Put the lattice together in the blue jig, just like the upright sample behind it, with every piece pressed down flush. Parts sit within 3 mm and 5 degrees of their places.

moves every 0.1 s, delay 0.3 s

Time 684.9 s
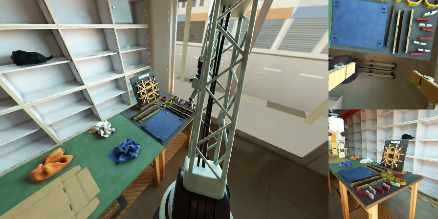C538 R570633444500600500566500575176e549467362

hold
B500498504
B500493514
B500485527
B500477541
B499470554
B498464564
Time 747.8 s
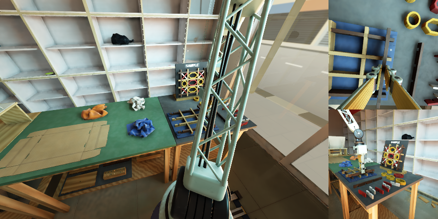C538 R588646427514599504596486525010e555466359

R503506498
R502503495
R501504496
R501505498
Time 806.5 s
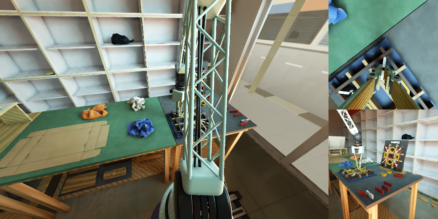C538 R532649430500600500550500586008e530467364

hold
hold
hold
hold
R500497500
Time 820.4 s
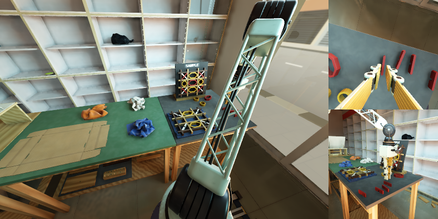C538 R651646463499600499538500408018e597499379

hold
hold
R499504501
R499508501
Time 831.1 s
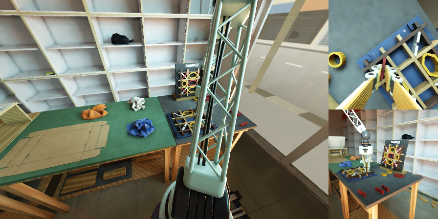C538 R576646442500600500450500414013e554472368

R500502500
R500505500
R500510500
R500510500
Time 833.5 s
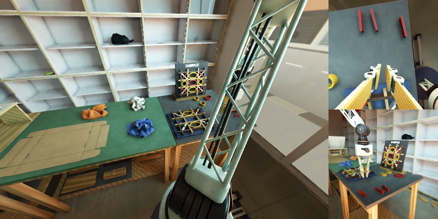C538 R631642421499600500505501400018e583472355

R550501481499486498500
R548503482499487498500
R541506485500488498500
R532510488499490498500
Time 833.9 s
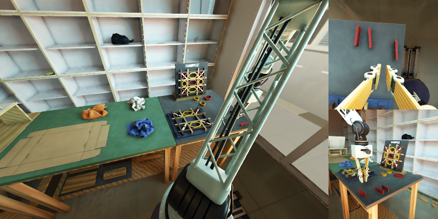C538 R652642413499600500526501403018e594475350

R520511493
R508510498499498498500
R501506500
R500503500
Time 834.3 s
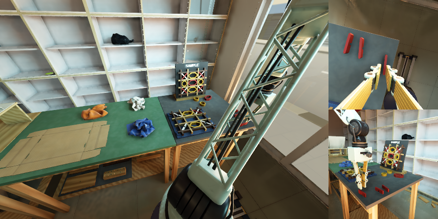C538 R663645409499600500536501407018e603479349

hold
hold
R500504501
R500507501
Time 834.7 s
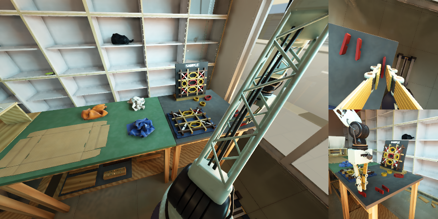C538 R664647409500600500537500407018e603480350

R500511500
R500512500
R500510500
R500507500
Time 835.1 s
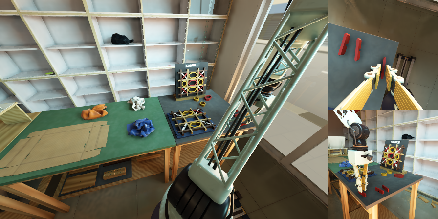C538 R664649409500600499537499407018e604481351

hold
hold
R500500500
R500500500500500500482
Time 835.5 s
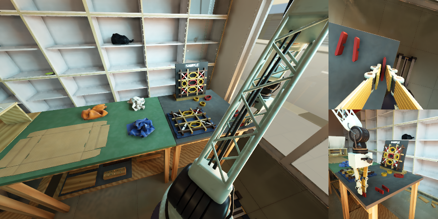C538 R664652409500600499537499407018e606483352

hold
hold
hold
hold
hold
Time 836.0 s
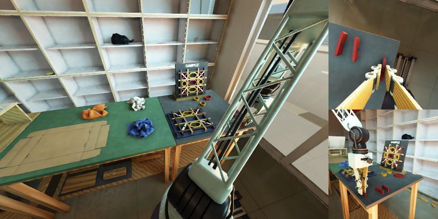C538 R664652409500600499537499407008e606483352

R500497500
R500491500
R498480500
R494469500500499500500
R483467500500496501500
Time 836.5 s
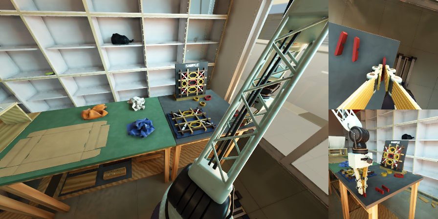C538 R664652409500600499537499407008e605482351

R467474500500492501500
R453484499499489501500
R446492498499487500500
R444498499499486501500
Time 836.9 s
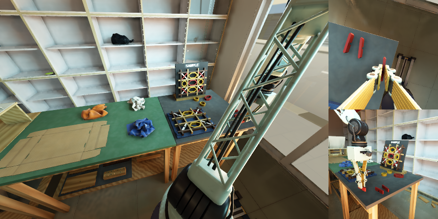C538 R659640409500600500540500408008e597474347

R442500499499486502500
R442500499500486502500
R442500499500486502500
R443500499500486502500
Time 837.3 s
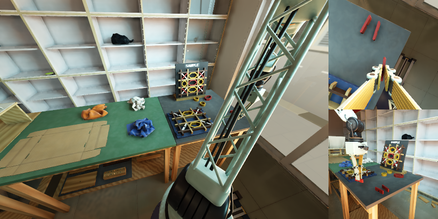C538 R637637408502600500557499418008e582466345

R443500499499486503500
R443500498499487503500
R444502499500487503500
R449504499500488502500
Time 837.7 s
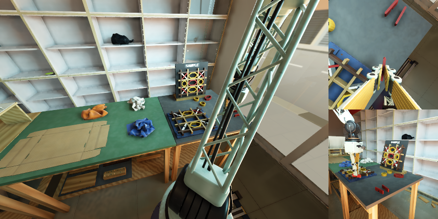C538 R613637408503600500572498431008e569461344

R457508499500489502500
R470510499500493503500
R485511500500496503500
R495509500
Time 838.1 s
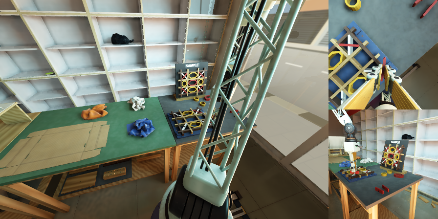C538 R591638407502600500583498445008e559459344

hold
R500501500
hold
hold
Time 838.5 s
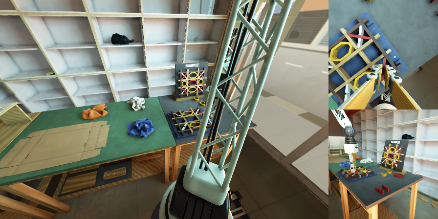C538 R585642407500600500586500450008e559460346

R499502500
R499504500
R499506500
R500507500
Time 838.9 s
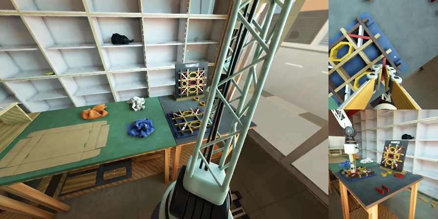C538 R585642407500600500586500450008e559460346

R500507501
R500507500
R500508500
R500508500
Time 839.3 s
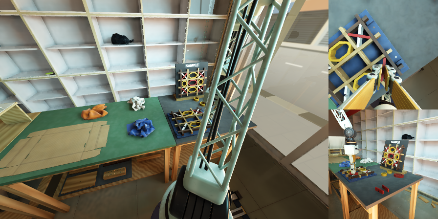C538 R585645407500600500586500450008e559461348

R500505500
hold
hold
R500502500500500500510
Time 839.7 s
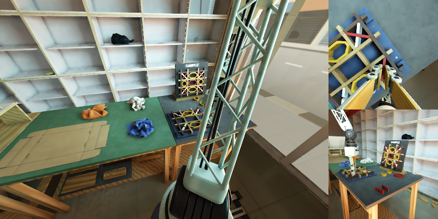C538 R585647407500600500586500450008e560462350

R500502500500500500507
hold
hold
hold
hold
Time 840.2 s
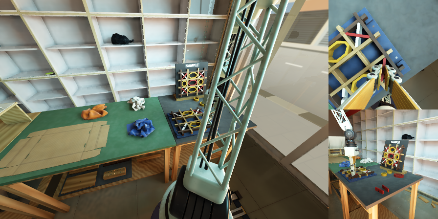C538 R585647407500600500586500450014e560462350

R500499500
R500494500
R500491500500500500485
hold
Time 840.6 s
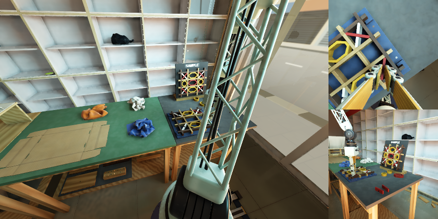C538 R585647407500600500586500450015e560462350

hold
hold
hold
hold
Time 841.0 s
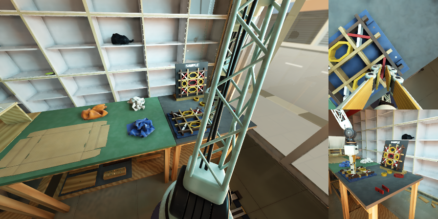C538 R585645407500600500586500450003e559461348

R500503500
R500508500
R500510500
R500509500
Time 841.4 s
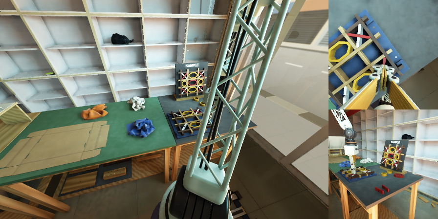C538 R585645407500600500586500450000e560461349

R500505500
hold
hold
R501498500
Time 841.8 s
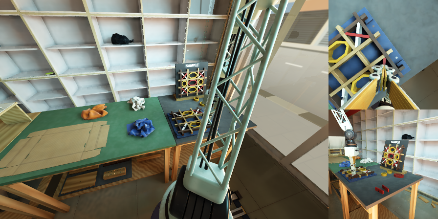C538 R585648407500600500586500450000e560462351

R504492501500501500500
R516486506500504500500
R531485512500507500518
R544489517499510500500
R551495518499512500500
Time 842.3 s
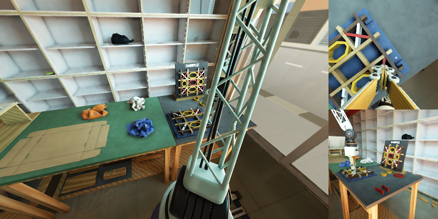C538 R586645408500600500586500449000e561461349

R554499520500513499500
R555500520500512499500
R555500520501512498500
R555501520501513498500
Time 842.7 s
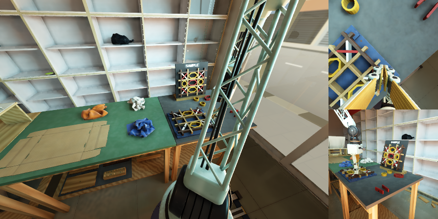C538 R604642414499600499577500437015e571466351

R554501520501513498500
R555501521500513498500
R555501520500512498500
R555500520501512498500
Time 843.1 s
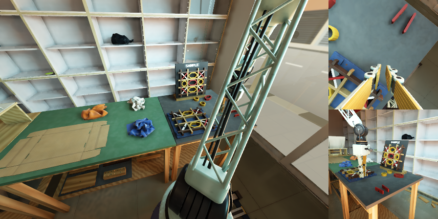C538 R626641423498600500564501424018e583473356

R554502520501512498500
R551503519501512498500
R545506517501510497500
R536509513501508497500
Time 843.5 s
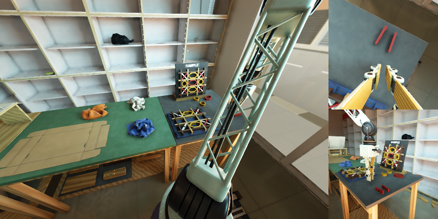C538 R649642431498600499550500413018e596483361

R522512508501505498500
R510511503501503498500
R503507501
hold
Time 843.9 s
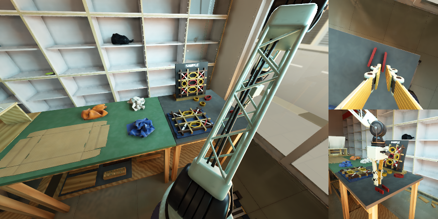C538 R665644438498600499538499407018e605492366

hold
hold
hold
R499504499
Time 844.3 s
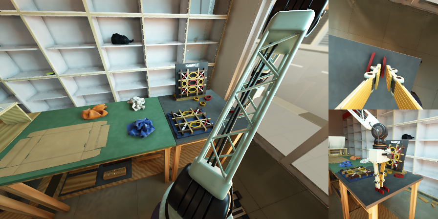C538 R667647438500600499537499407018e605493366

R499507499
R500511499
R500512500
R500510500
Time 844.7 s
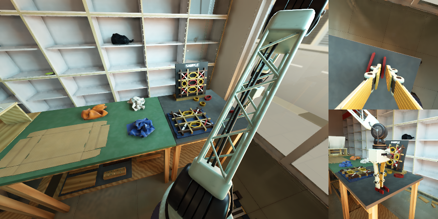C538 R667648438500600499537499407018e605493366

R500507500
hold
hold
R500500500
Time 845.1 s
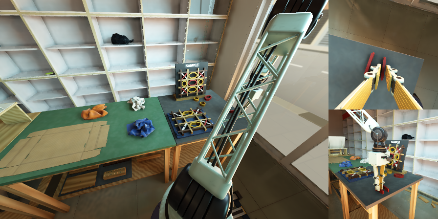C538 R667652438500600499537499407018e606495368

R500500500500500500482
hold
hold
hold
hold
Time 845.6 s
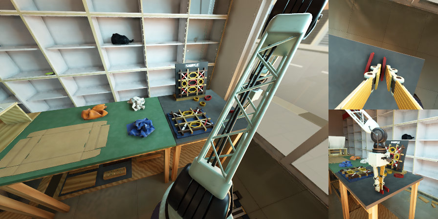C538 R667652438500600499537499407017e607495368

hold
R500497500
R500491500
R498481500
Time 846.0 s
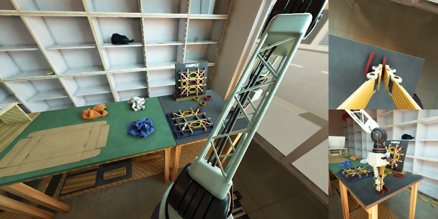C538 R667652438500600499537499407008e606495368

R495470500500499500500
R485467499500498500500
R469473498500496500500
R455484498499494500500
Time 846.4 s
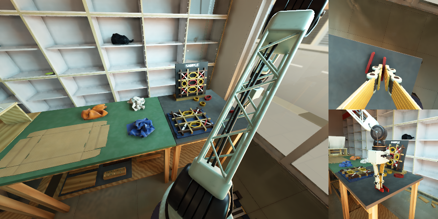C538 R665643438501600500537500407008e604491365

R446492498499492501500
R444497498499492501500
R444499497499492502500
R443500497499492502500
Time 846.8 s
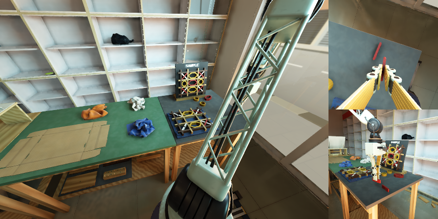C538 R647637437502600500546500411008e592481361

R444500497499492502500
R443500496499492502500
R443500496499492502500
R443500497500492502500
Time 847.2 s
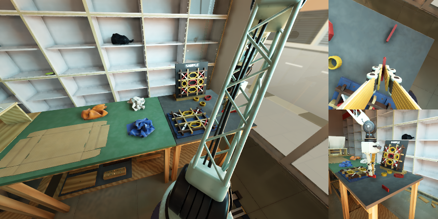C538 R626637436502600500554499416008e579474360

R443500498500492502500
R443500497499492502500
R443500497499492502500
R443500497499492502500
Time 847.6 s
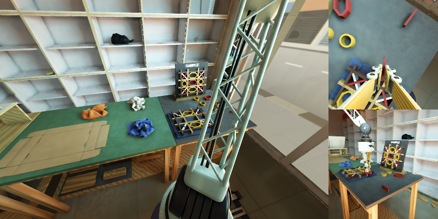C538 R600637434502600500565499424008e566469358

R443500497500492503500
R443500498500492503500
R443500497500492502500
R443501498499492502500
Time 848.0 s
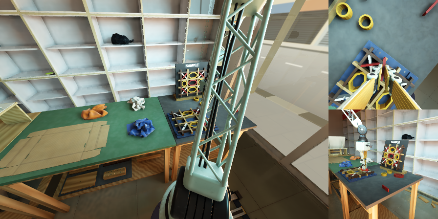C538 R579637433502600500572498430008e554465357

R443500497499492502500
R444500498500492503500
R445501498500492503500
R450505498500493502500
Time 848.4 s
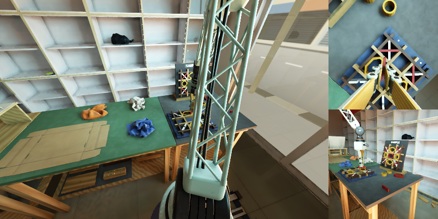C538 R556637431502600500579498439008e541462356

R458508498499494502500
R471511499500496502500
R485512500500498503500
R495509500
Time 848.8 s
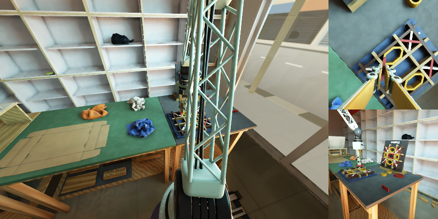C538 R534639430502600500586498448008e531462356

R499505500
hold
hold
hold
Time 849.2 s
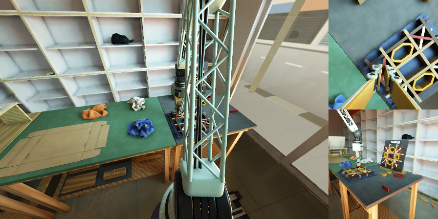C538 R531642430500600500586500449008e530463359

hold
hold
R501499501
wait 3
R499502500500499500500
